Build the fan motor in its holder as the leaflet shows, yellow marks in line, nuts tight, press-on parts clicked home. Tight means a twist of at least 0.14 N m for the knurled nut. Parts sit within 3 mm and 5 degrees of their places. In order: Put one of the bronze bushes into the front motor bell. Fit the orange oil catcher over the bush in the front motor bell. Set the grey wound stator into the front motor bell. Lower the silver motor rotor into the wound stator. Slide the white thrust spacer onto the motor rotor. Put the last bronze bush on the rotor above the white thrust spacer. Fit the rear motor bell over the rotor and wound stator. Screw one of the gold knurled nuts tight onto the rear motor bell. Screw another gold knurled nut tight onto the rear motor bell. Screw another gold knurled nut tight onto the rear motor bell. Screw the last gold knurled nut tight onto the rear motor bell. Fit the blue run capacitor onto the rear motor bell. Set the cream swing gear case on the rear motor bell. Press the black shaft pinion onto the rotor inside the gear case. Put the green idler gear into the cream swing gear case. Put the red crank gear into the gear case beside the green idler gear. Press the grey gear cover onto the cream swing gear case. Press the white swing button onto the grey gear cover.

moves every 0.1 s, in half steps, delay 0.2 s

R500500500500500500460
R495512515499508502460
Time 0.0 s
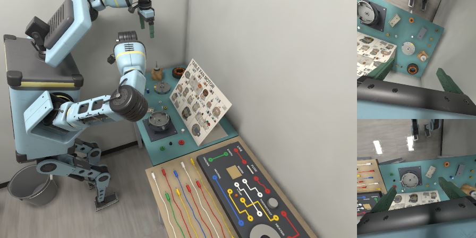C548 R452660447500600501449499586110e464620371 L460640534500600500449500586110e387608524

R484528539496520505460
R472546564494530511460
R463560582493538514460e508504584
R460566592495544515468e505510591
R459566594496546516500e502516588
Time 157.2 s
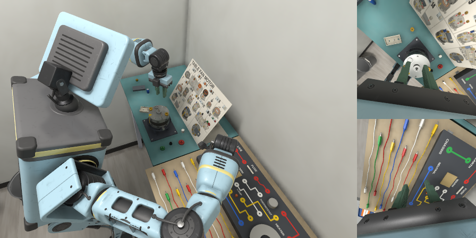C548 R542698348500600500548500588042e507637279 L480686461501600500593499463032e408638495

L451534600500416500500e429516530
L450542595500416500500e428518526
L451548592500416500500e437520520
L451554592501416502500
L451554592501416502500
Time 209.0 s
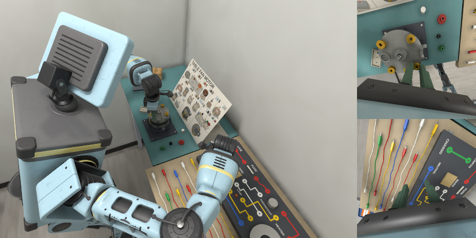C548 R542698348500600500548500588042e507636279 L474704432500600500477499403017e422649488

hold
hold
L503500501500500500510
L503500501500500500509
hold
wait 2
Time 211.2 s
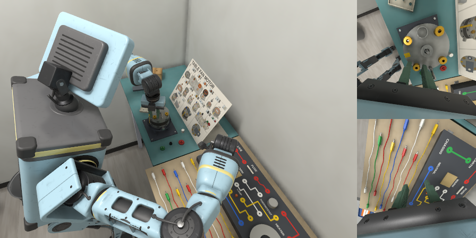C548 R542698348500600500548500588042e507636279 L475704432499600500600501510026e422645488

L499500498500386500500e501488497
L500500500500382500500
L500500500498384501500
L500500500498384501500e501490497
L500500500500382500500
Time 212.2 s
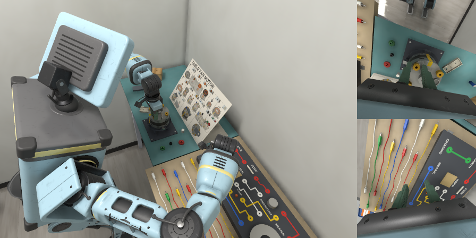C548 R542698348500600500548500588042e507637279 L475704433500600500433500574026e421640487

L500500500498382501500
L500500500500396500474
L498502501500442500500
L500498500500482500500
hold
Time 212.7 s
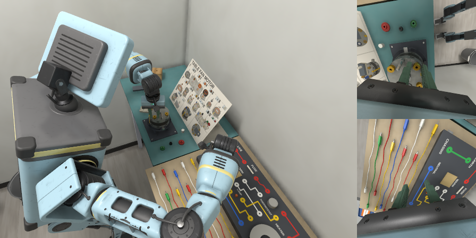C548 R542698348500600500548500588042e507636279 L474704432500600500402500482020e421637487

L500498500500516500500
L500498500500560500500e500500500
L500498500500600500500
L500498500500616500500
L500498500500616500500e501508502
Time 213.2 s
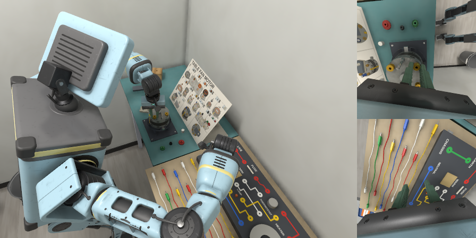C548 R542698348500600500548500588042e507636279 L475704432500600500400500510018e421638487

L500498500499618498500
L500498500499618498500
L500498500499616498500e499512503
L500498500500618500500
L498498501500618500500e498508504
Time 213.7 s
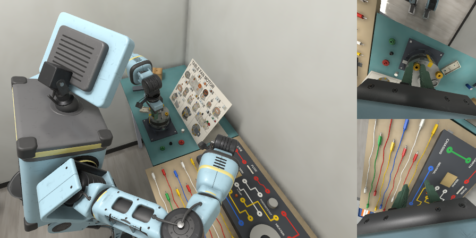C548 R542698348500600500548500588042e507636279 L475704432499600500465500594018e421642487

L498498501499616498500
L499498503502616499500e500504500
L499498503502614499500
L499498503502612499500
L499498503502612499500e499508503
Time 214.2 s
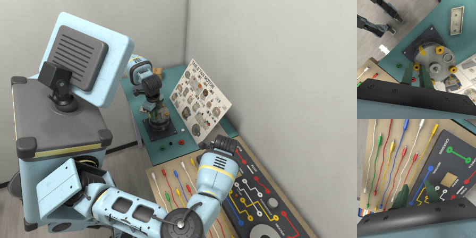C548 R542698348500600500548500588042e507636279 L475704432500600500568500573018e421644488

L499498503502610499500
L499498503502612499500e500502500
L499498503501614497500
L501498502501614497500
L501500502502612499500e502502499
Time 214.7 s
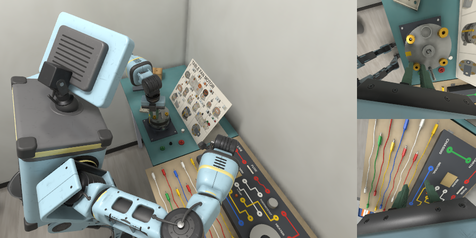C548 R542698348500600500548500588042e507636279 L474704432499600500597501476018e422647488

L501500502502610499500
L501500502500612500500
L501500502500612500500e498504504
L501500502501612497500
L501500502501612497500
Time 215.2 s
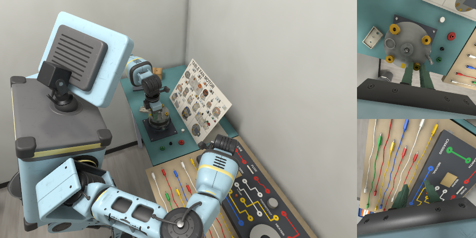C548 R542698348500600500548500588042e507636279 L474704432499600500526500403018e422648488

L501500502500586500500
L501500502500542500500
Le501492497
hold
hold
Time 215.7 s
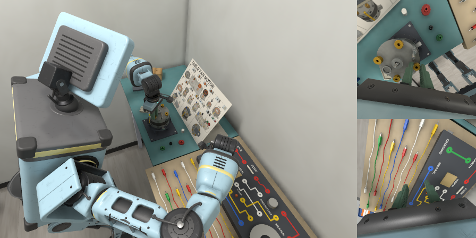C548 R542698348500600500548500588042e507636279 L474704432499600500456500410018e422650488

hold
L501500502500498500510
L501500502500498500508
L500500500
hold
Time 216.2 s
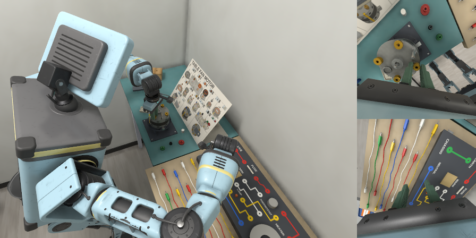C548 R542698348500600500548500588042e507636279 L475704433500600500456500410027e422649488

L499500498500474500500
L500500500500430500500
L500500500500400500500
L500500500500388500500e500490500
L500500500500388500500
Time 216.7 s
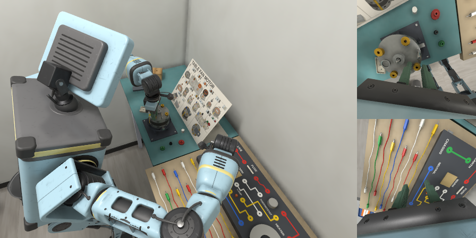C548 R542698348500600500548500588042e507636279 L475704433500600500500500400026e422649488

L500500500500388500500
L500500500498388501500e501490497
L500500500498388501500
L500498500500388500500
L499500498501388502500e500494500
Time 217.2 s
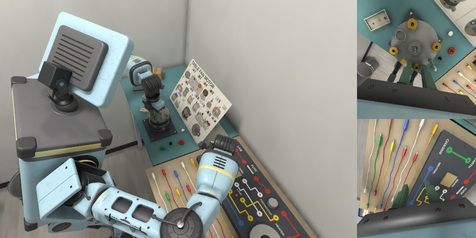C548 R542698348500600500548500588042e507636279 L475704433500600500588500452026e421647488

L500500500499388503500
L500500500498388501500e501488497
L500500500500388500500
L500500500500386500500
L500500500500388500500e501490497
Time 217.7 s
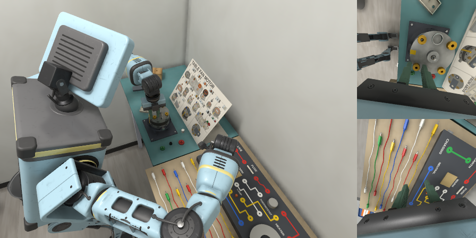C548 R542698348500600500548500588042e507636279 L475704433500600500584500554026e421644488

L500500500500390500500
L500500500498390501500
L500502500498386501500e501488497
L500500500500384500500
L500498500500382500500
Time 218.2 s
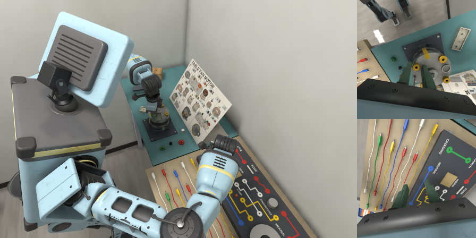C548 R542698348500600500548500588042e507636279 L475704433500600500494500600026e421642488

L500498500498382501500
L500500500498382501500e499488498
L500502500500382500500
L500500500501382502500e501482494
L500500500500384500474
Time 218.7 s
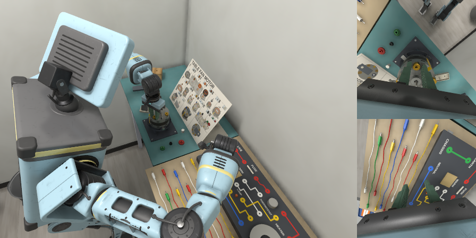C548 R542698348500600500548500588042e507636279 L475704433500600500407500537026e421639487

L500500500500418500500
L500500500500466500500
hold
L500500500500502500500
L500500500500536500500
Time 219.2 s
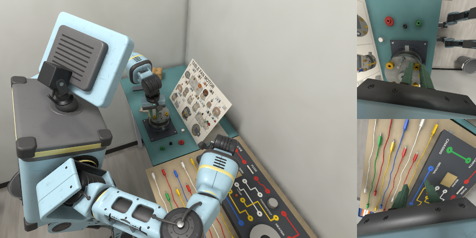C548 R542698348500600500548500588042e507636279 L475704432500600500402500479017e421637486

L500500500500584500500e499508503
L500500500500612500500
L500500500500616500500
L500500500500618500500e501510502
L500500500500618500500
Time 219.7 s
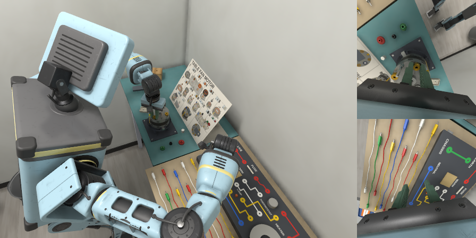C548 R542698348500600500548500588042e507636279 L475704432500600500414500551017e421640487

L500500500499616498500e498510504
L500500500499616498500
L500500500500618500500e499508503
L501500502500618500500
L499500503500616500500
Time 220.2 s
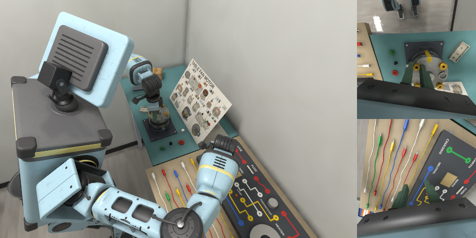C548 R542698348500600500548500588042e507636279 L475704432500600500509500600017e422643488

L499500503499618498500e500506500
L499500503499618498500
L501500502502616499500
L501500502502616499500e503504498
L501500502502614499500
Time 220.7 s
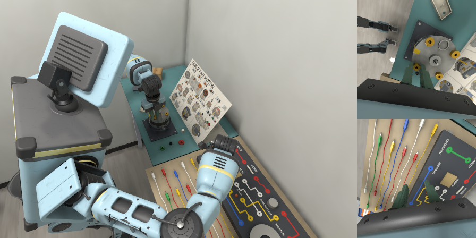C548 R542698348500600500548500588042e507636279 L475704432499600499593501536017e422646488

L501500502501614497500
L501500502501612497500e500504500
L501500502501612497500
L501500502501612497500
L501500502499612498500
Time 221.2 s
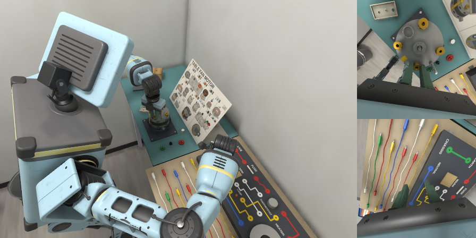C548 R542698348500600500548500588042e507636279 L474704432499600500576500436017e422647488

L501500502500612500500e500500500
L501500502501612497500
L501500502501612497500
L501500502500598500500
L501500502500556500500
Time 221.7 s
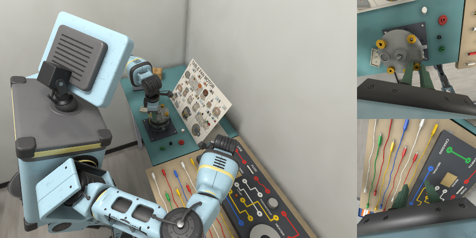C548 R542698348500600500548500588042e507636279 L474704432500600500480500402017e422649488

hold
hold
L501500502500498500510
L501500502500498500508
hold
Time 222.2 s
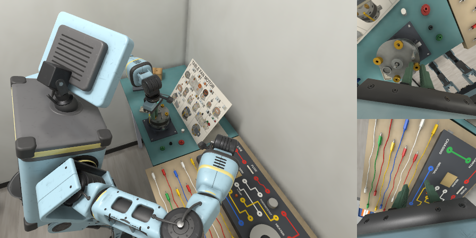C548 R542698348500600500548500588042e507636279 L474704432499600500457500410020e422650488

L500500500500500500500
L499500498500498500500
L499500498500466500500e500490500
L500500500500422500500
L500500500500396500500
